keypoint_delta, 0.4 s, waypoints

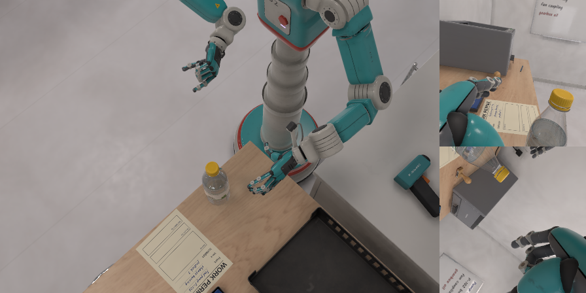R -124 874 537, -89 18 -41, 40 -11 -91, 38, tips 10 -2 82, 10 64 83, 4 28 49, -7 27 44, -14 25 40. L 18 935 344, -86 44 26, 33 9 94, 63, tips 10 25 69, 14 -87 72, 3 -88 71, -8 -88 68, -21 -83 54. Camera 1155, -6 92 39, 100 7 0

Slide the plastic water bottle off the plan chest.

R517547544528432425525443475t501518499i501480499m500500499r500500500l500500499 L501589505466430492484442486t500500500i500498497m500500500r500500500l500500500
